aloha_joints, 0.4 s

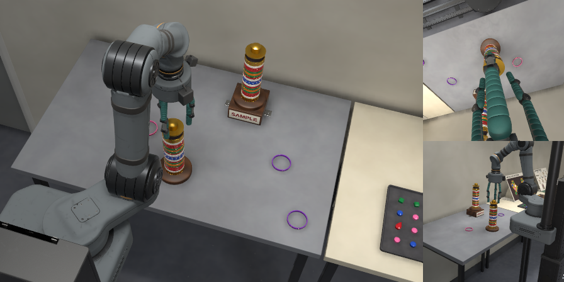R joints 35 -36 4 125 -16 60 139, 446 -87 231, 0 0 -100, -44 90 0, 70. Torso joints 782. Base. Camera -396 -417 1388, 57 15 -81, 29 -96 3
[0.616, -0.632, 0.062, 2.177, -0.287, 1.056, 2.420, 0.54, 0.782, 0.000, 0.000, 0.000]

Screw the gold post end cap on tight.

[0.604, -0.616, -0.012, 2.039, -0.371, 1.315, 2.330, 0.54, 0.782, 0.000, 0.000, 0.000]
